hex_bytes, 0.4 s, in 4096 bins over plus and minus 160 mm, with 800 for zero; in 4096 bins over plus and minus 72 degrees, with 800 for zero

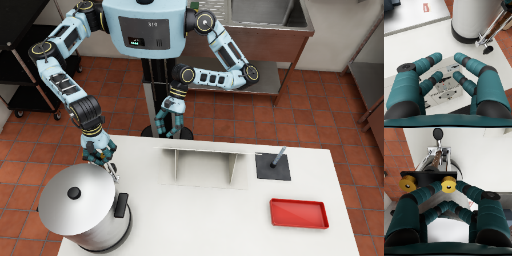R -291 784 408, -1 98 -20, 100 0 -4, 17, tips 18 -15 130, 19 18 131, -19 5 126, -19 -5 126. L -75 784 524, -28 71 -65, -92 0 39, 17, tips 19 17 131, 19 -17 131, -19 -17 131, -19 17 131. Base. Camera 1984, 2 82 57, 100 -3 0

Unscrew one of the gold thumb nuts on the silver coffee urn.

8458A67E76D380526AFBD80C7E580E80081A81980082981E8007D881D800800800800800800D76800800800800800800800800800800800800800800800
